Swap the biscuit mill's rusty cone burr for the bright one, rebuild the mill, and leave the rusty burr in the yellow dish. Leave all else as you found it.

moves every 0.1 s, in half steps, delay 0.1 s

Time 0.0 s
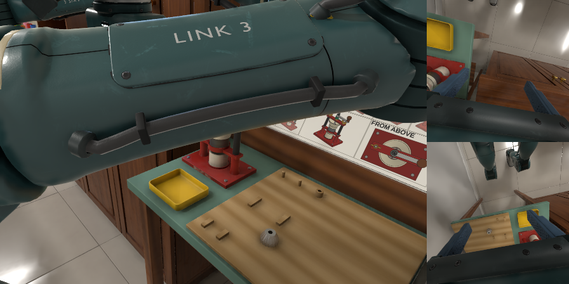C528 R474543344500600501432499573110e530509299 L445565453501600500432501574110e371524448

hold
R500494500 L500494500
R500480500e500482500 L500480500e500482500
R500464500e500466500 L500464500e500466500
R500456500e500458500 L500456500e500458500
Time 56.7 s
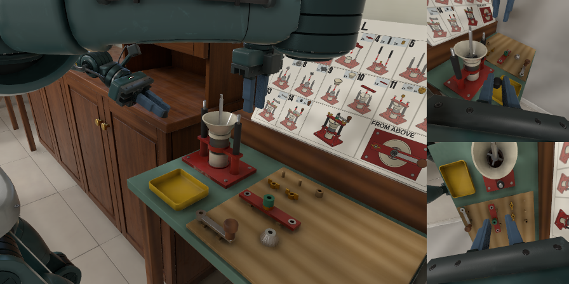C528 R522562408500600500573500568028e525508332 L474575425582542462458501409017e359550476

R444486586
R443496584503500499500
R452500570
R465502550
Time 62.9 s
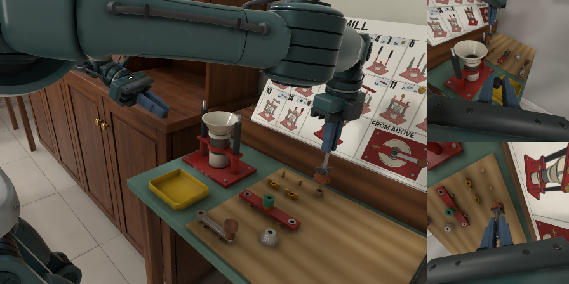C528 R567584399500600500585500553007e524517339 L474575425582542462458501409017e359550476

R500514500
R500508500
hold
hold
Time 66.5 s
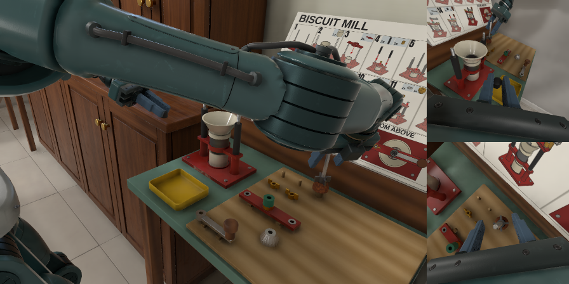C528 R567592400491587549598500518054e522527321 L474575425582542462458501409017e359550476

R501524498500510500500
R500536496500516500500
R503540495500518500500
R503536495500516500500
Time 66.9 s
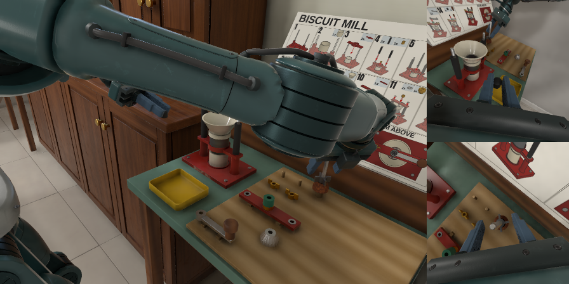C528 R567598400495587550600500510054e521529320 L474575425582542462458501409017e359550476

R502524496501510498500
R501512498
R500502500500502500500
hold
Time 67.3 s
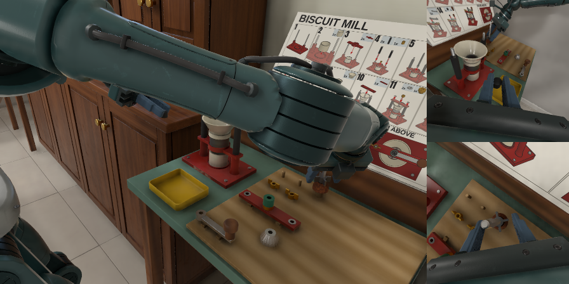C528 R567602399499587550600500503054e521531319 L474575425582542462458501409017e359550476

R500500500500500500460
R500500500500500500460
R500500500500500500460
R500500500500500500460
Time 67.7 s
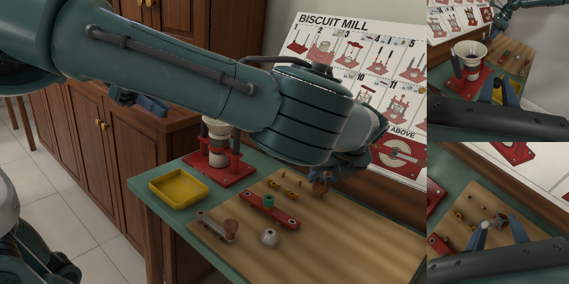C528 R567602399499587550600500503038e521531319 L474575425582542462458501409017e359550476

R500502500500500500490
R500502500500500500490
R500500500500500500490
hold
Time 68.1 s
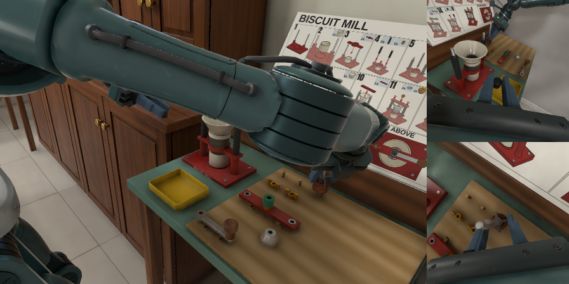C528 R567602399499587550600500503037e521531319 L474575425582542462458501409017e359550476

hold
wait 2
R500480500500494500500
R500456500500488500500
R502432501500486500500
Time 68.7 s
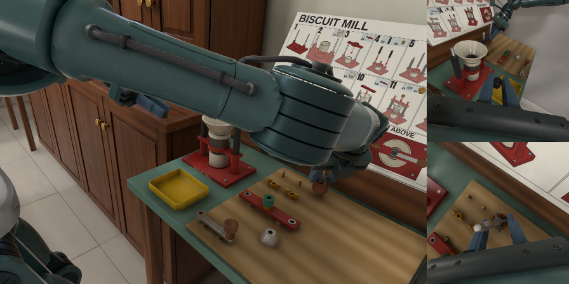C528 R567602399498587550600500504037e521530319 L474575425582542462458501409017e359550476

R500418500500488500500
R501408503
R502410501e504460486
R503422495
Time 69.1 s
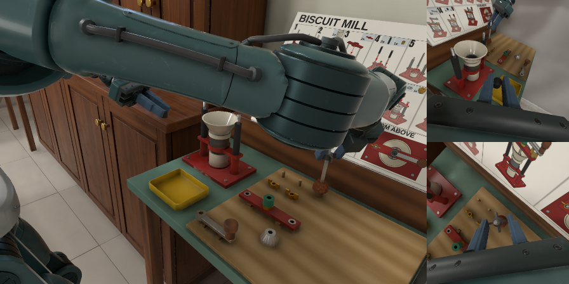C528 R567584399495587550599499513037e522524317 L474575425582542462458501409017e359550476

R505440485
R507474461
R513510440
R515548432
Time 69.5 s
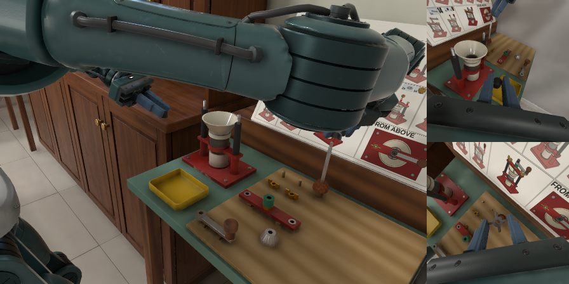C528 R568571395494587550599499513037e522519312 L473575425582542462458501409017e359550476

R512576437
R506596459
R501606483500498500500
R500608496
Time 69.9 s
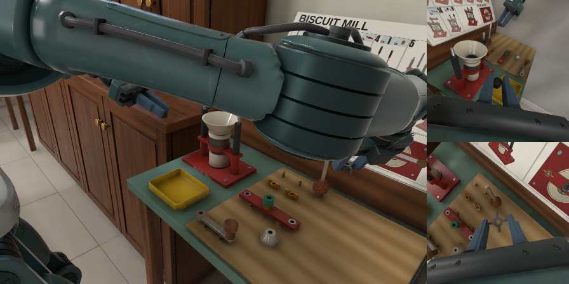C528 R571583383494586550599499513037e520523307 L474575425582542462458501409017e359550476

R498602499
R498578499
R500554500
R500536500
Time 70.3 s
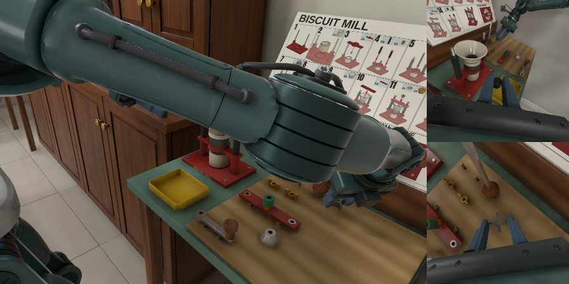C528 R571606382494586550599500514037e519532313 L474575425582542462458501409017e359550476

R498526499
R501514498
R500504500
hold
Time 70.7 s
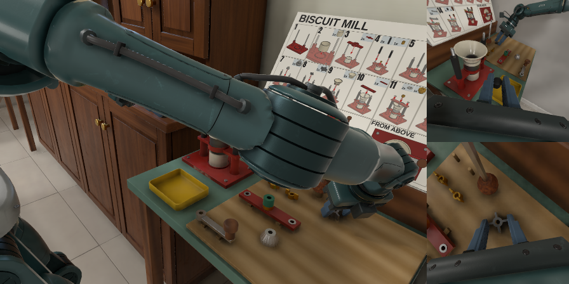C528 R571613382494586550599499513037e519535316 L473575425582542462458501409017e359550476

hold
R500504500498500499517
hold
hold
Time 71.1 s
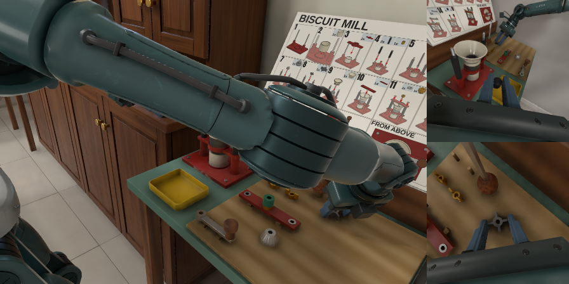C528 R571613382494587550599499513044e519535316 L473575425582542462458501409017e359550476

hold
hold
hold
R499492502
R499472502
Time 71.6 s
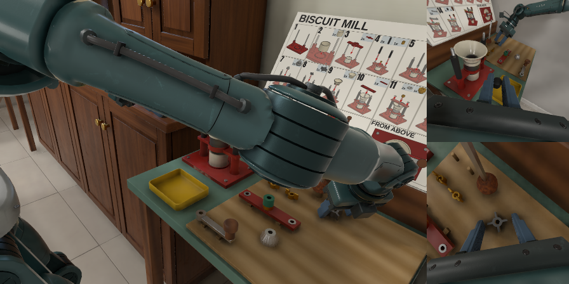C528 R571613382494587550599499513054e519535316 L473575425582542462458501409017e359550476

R499458517
R494460541
R487474565
R485488575e512498545
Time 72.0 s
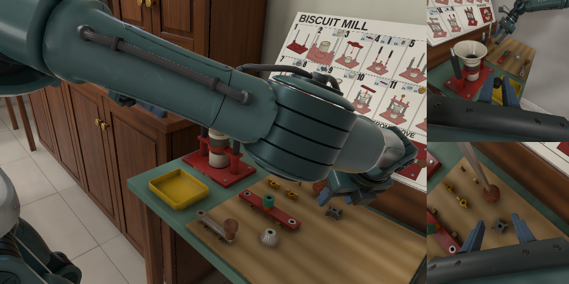C528 R570606386494587550599499513054e520532315 L473575425582542462458501409017e359550476

R486502562e510502545
R492518536
R497522512
R499512502
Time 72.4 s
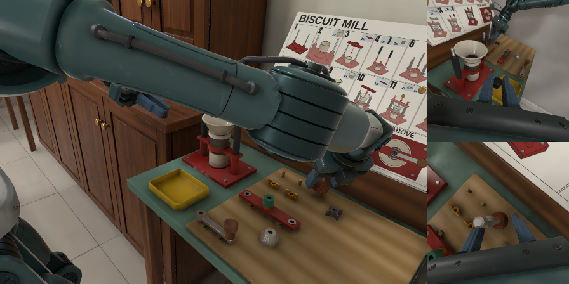C528 R567606399494587549599499513054e521532323 L473575425582542462458501409017e359550476

hold
R500500500
R500500500499500502460
R500500500499500502460
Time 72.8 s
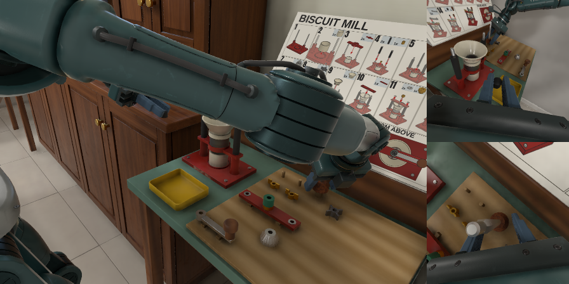C528 R567608399494587549599499513054e521533324 L474575425582542462458501409017e359550476

R500500500500500500460
R500500500500500500460
R497502501500500500463
hold
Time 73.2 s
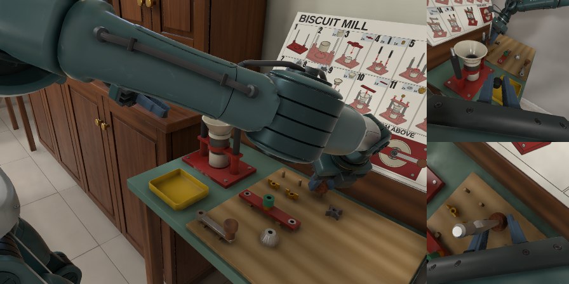C528 R567608399494587549599500513036e521533324 L474575425582542462458501409017e359550476

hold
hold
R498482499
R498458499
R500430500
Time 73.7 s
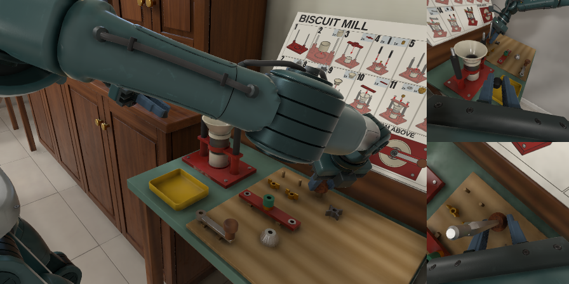C528 R567607399494587549599500513036e521532323 L474575425582542462458501409017e359550476

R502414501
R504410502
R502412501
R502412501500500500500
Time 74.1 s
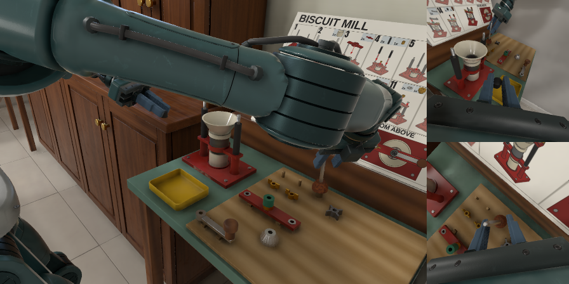C528 R567592399494587549599499513034e522525318 L474575425582542462458501409017e359550476

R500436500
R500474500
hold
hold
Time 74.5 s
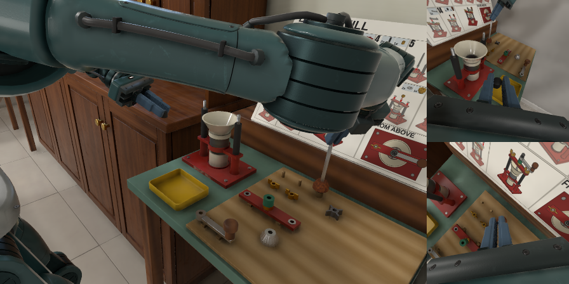C528 R567577399494587549599499513005e522520316 L474575425582542462458501409017e359550476

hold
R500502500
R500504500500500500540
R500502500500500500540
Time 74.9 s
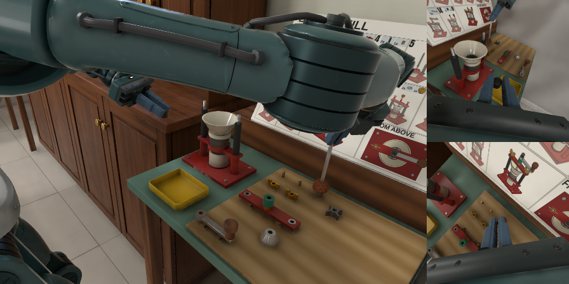C528 R567577399494587549599500513005e522520316 L474575425582542462458501409017e359550476

R500500500500500500540
R501500498500500500539
hold
hold
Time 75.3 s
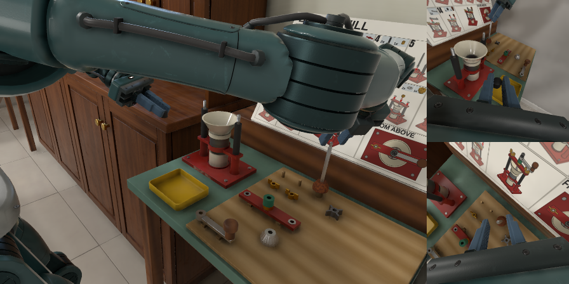C528 R567577399494587549599499513038e522521316 L474575425582542462458501409017e359550476

hold
hold
R500504500
R498522499
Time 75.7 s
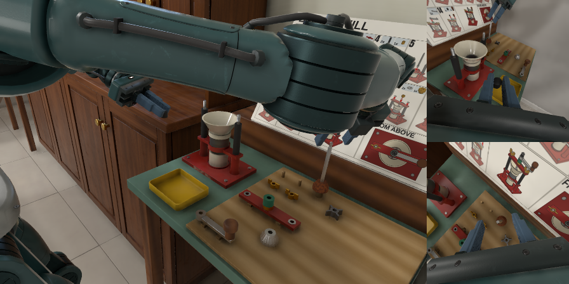C528 R567577399494587549599499513054e522521316 L474575425582542462458501409017e359550476

R498544499
R500572500
R499594502
R497598501
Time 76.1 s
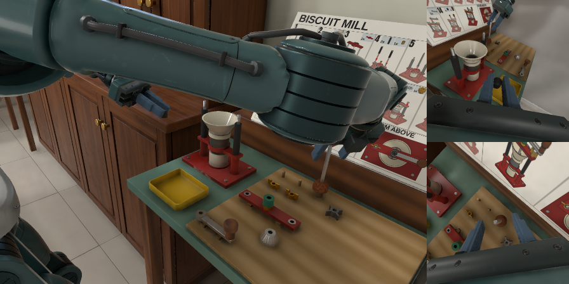C528 R567589399494587549599500513054e522524318 L474575425582542462458501409017e359550476

R498586499
R499564497500500500500
R498542499
R500522500
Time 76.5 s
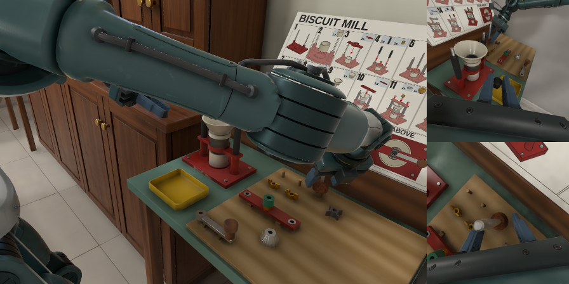C528 R567605399493587549599500513054e521532323 L474575425582542462458501409017e359550476

R500506500500500500500
hold
R500498500500500500460
R500500500500500500460
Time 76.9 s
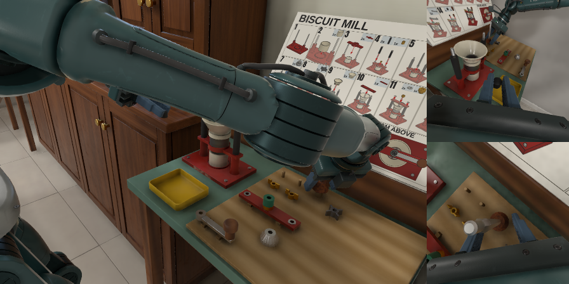C528 R567608399493587549599500513054e520534324 L474575425582542462458501409017e359550476

R500500500500500500460
R500500500500500500460
R497502501500500500464
hold
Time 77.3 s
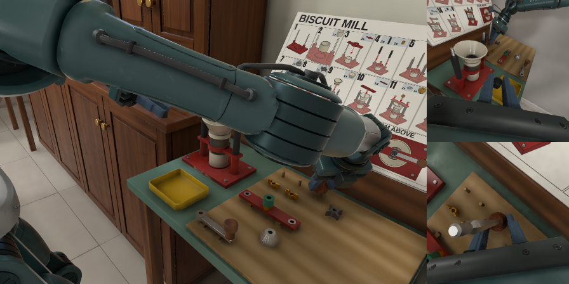C528 R567608399493587550599500513036e520534324 L474575425582542462458501409017e359550476

hold
hold
R497480501
R499458502
R500430500
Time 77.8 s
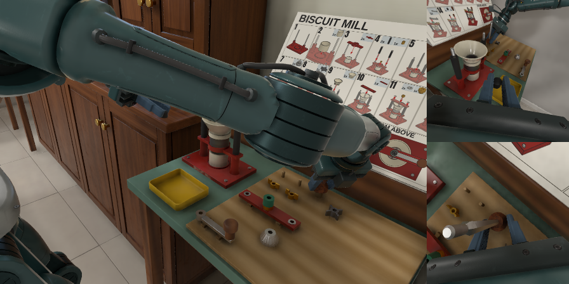C528 R567606399494587549599500513035e521533323 L474575425582542462458501409017e359550476

R502416501
R503410499
R502410501
R502410501
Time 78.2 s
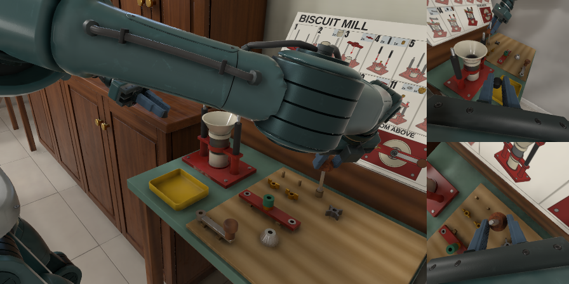C528 R567592399494587549599500513035e522526318 L474575425582542462458501409017e359550476

R500414500
R488434497500498500500
R472462493500494500500
R445496490502488501500e491490463
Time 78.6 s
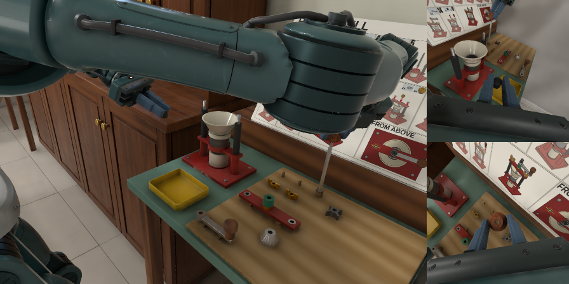C528 R566572399493587549599500514035e522520315 L474575425582542462458501409017e359550476

R424522484502482501500e489494457
R408538479502478501500
R400542477501476503500
R398544478501474503500
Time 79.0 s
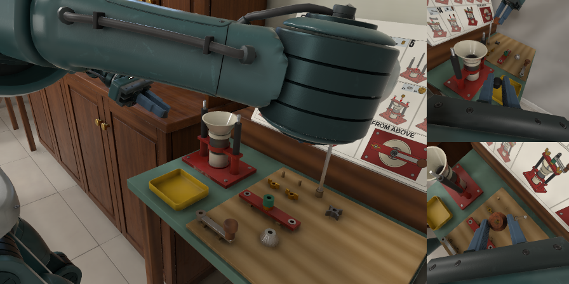C528 R551575395488587549597499526035e520518305 L474575425582542462458501409017e359550476

R397542480500474500500
R397540484500476500500
R396538491499478502500
R395536502501478503500
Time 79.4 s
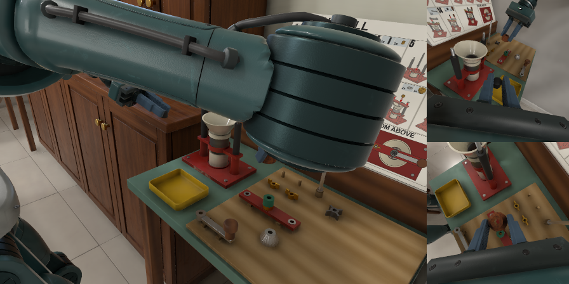C528 R529585391479587545590499543035e516519298 L474575425582542462458501409017e359550476

R396534509502478501500
R396532515500478500500
R394528523500480500500
R399524527500482500500e513520542
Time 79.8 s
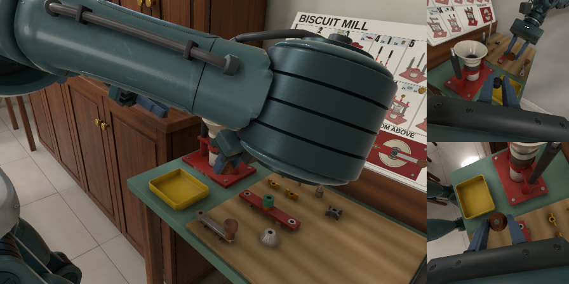C528 R509592392473586542583499556035e517522299 L474575425582542462458501409017e359550476

R407522529500484500500
R432516523500488500500
R456510514499492502500
R480504506
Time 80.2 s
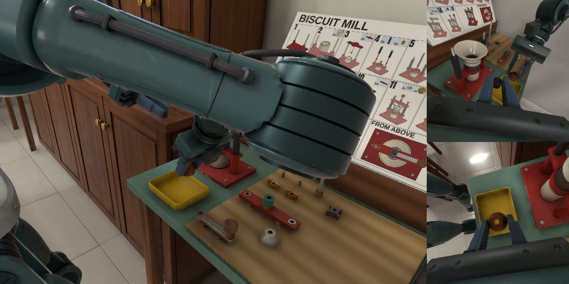C528 R487598398467587538575499567035e519527308 L474575425582542462458501409017e359550476

R493500501500498500500
hold
R500500500
R500504500
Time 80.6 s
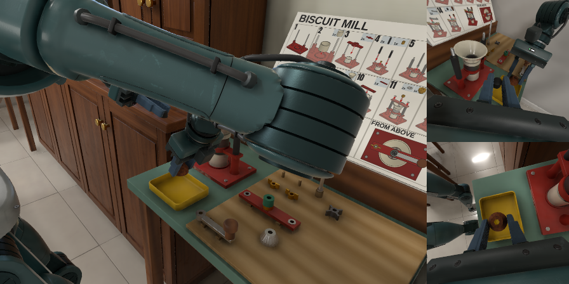C528 R484598399466587537573500568035e519528310 L474575425582542462458501409017e359550476

R497520505
R495538511
R494556513
R496562509503502499500
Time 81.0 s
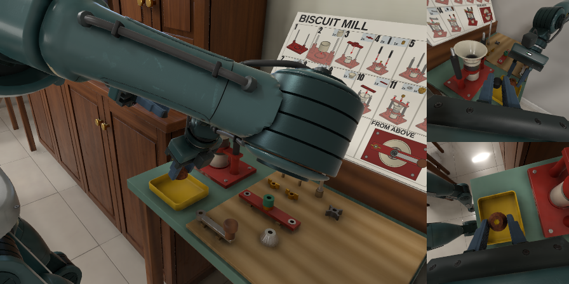C528 R483603400466587537573500568035e519531312 L474575425582542462458501409017e359550476

R496548503
R498530499500500500500
R500514500
hold
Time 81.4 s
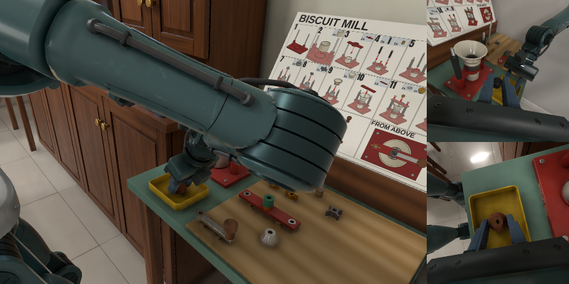C528 R483613401467586538574499567035e518536315 L474575425582542462458501409017e359550476

hold
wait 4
R502498501
hold
hold
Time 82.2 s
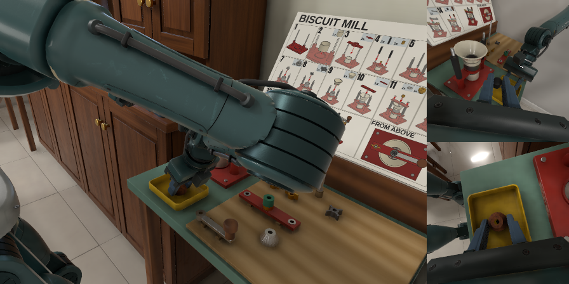C528 R483614402466587537574499568035e518536315 L474575425582542462458501409017e359550476

hold
R497500501500500500517
hold
R500500500
hold
